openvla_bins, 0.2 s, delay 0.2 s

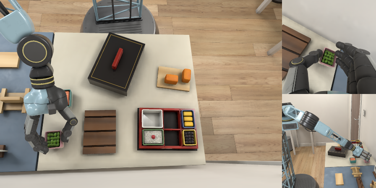R -276 142 614, 1 94 34, -86 18 -47, 39, tips 0 -32 176, 30 30 178, 0 30 178, -30 32 178. Camera 703, 7 -32 -94

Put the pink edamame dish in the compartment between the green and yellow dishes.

156 123 116 130 119 103 60 128 128 128 128 128 128 128 128 128 128 128 128
